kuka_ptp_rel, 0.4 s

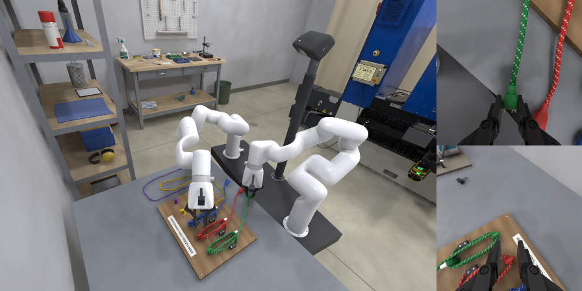R joints -5 71 79 87 -85 35 19, 553 235 143, 29 67 -69, 92 -39 0, 26. L joints -4 -59 71 158 47 67 75, 211 114 42, 11 20 -97, 79 -62 -4, 23. Camera 770 697 858, -41 -72 -56, -89 45 8

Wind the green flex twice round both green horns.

L: PTP_REL {A1 -7.19, A2 3.53, A3 5.38, A4 -3.11, A5 1.81, A6 -4.64, A7 -1.07}
L: GRIP(0.0)
